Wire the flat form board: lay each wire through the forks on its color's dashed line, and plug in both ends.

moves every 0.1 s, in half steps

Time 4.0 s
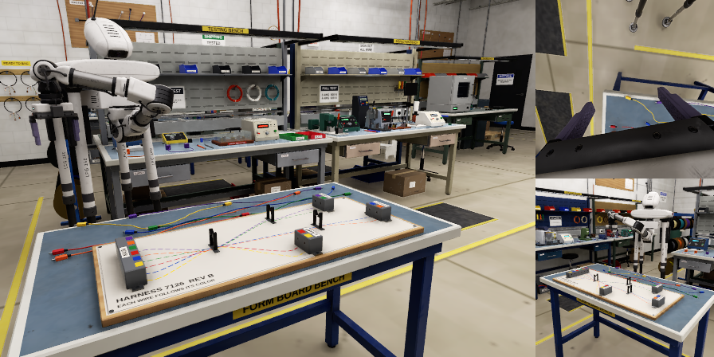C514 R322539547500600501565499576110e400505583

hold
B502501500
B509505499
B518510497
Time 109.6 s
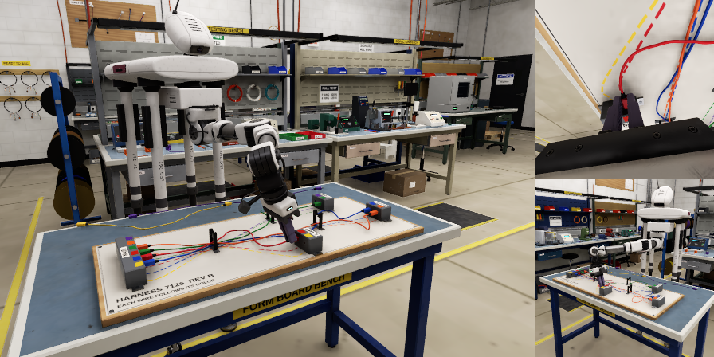C514 R516594467530594517451500587011e492533547

hold
R498498500
hold
R498498500500500500510
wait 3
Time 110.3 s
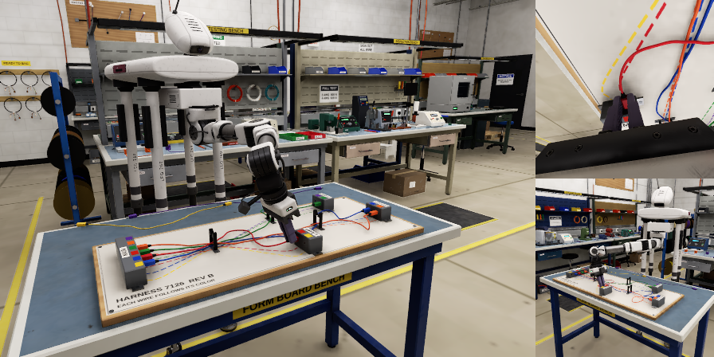C514 R516594467530594517451500587011e492533547

hold
hold
R500496500
R500474500
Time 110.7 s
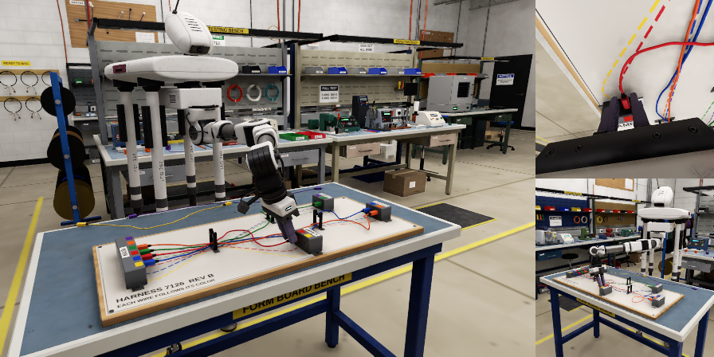C514 R515594467530594517451500587021e492533547

R498446500e499482504
R490420503
R475412509500502502500
R445430519497504506500
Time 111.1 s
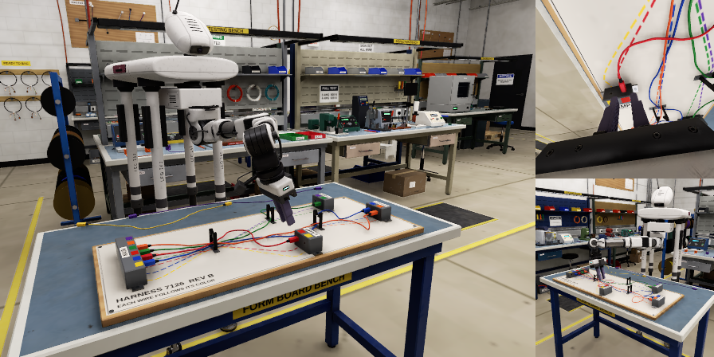C514 R513579467530594516452500588021e492526548

R415460531497504510500
R399484535498506512500e526474532
R392496536498506512500e519472527
R390504536498506512500
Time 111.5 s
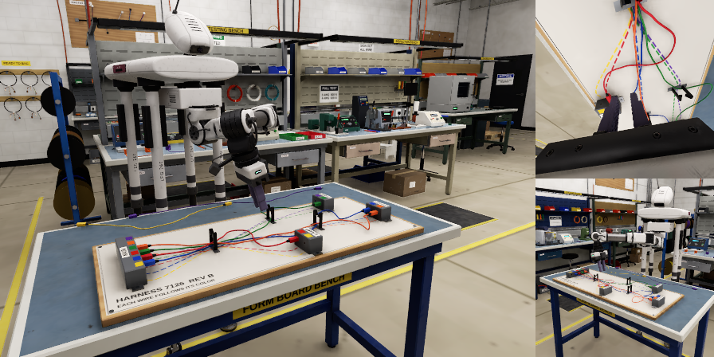C514 R493573474524596513456499590021e497520555

R390504536496506512500
R390504536496506512500
R390504538498506512500
R390504538498506514500
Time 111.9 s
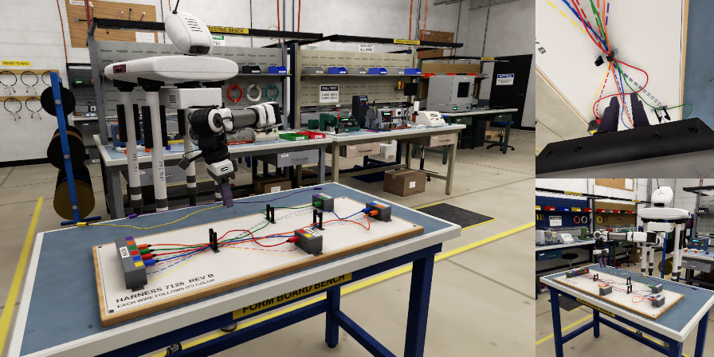C514 R471574481517598509460499592021e499519557

R390504536496506514500
R390504536496508512500
R388502536498508512500
R390502536498506512500
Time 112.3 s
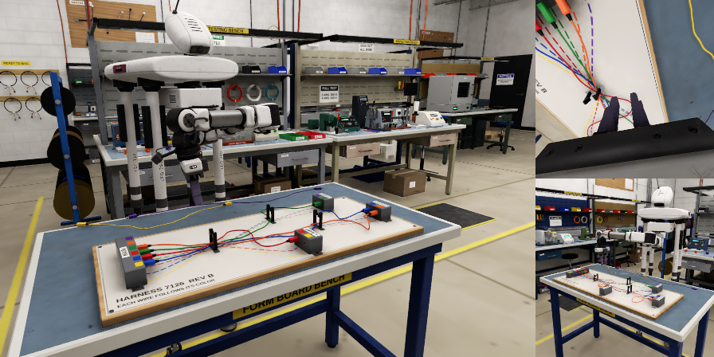C514 R451574488511599506465498593021e498520555

R392502536496506514500
R392502536496506512500
R392500536496508512500
R392502536498508512500
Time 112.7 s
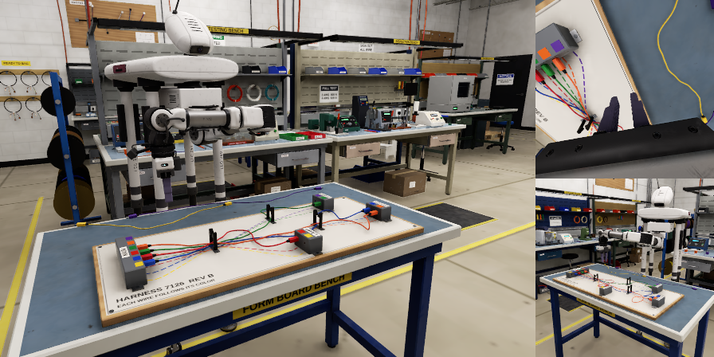C514 R425575496502600503470498595021e494521551

R392502536498506512500
R392500536496506512500
R392500536496508512500
R392500536496508512500
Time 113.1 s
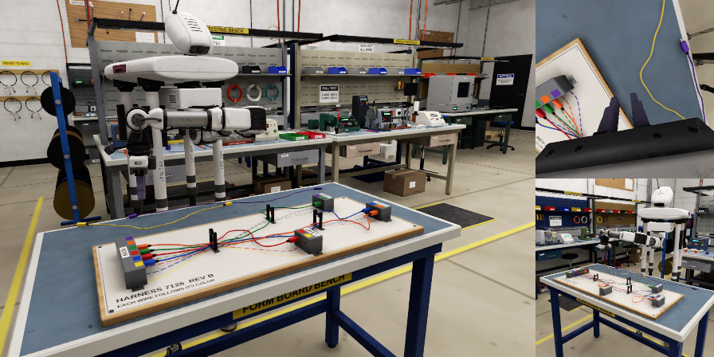C514 R405575502495600501474498597021e486522544

R392502536496506512500
R392500536496506512500e446510465
R392500536496508512500e440512464
R392500536496508512500
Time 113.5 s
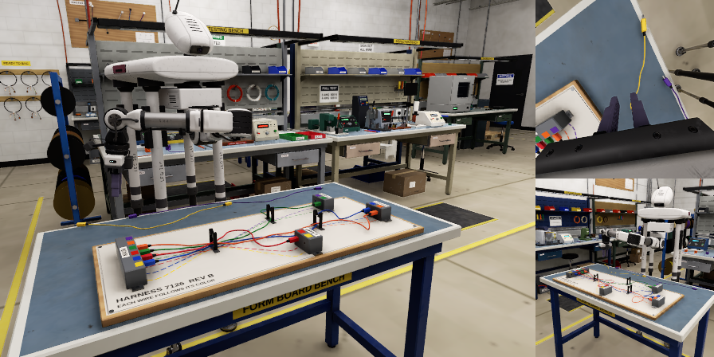C514 R380575511487599498480499598021e474523536

R392500536498506512500
R392502536498506512500
R395508535496506512500
R405532532496506512500
